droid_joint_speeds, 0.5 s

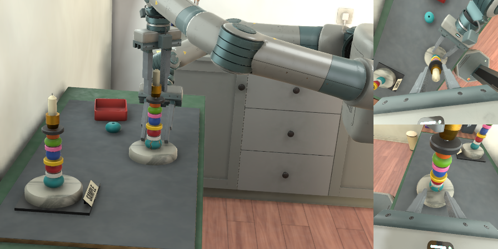R joints 87 24 -95 82 -61 46 -46, 683 71 53, 0 72 -70, 100 -1 0, 57. L joints 105 21 -88 76 102 -100 -171, 683 109 216, 0 0 -100, -73 -68 0, 43. Torso joints 627. Camera 488 1752 743, 6 -93 -36, -99 -8 6

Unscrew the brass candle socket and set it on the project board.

[0.00, 0.00, 0.00, 0.00, 0.00, 0.00, 0.00, 0.56, 0.00, 0.00, -0.01, -0.01, 0.00, 0.00, 0.17, 1.00, 0.000]
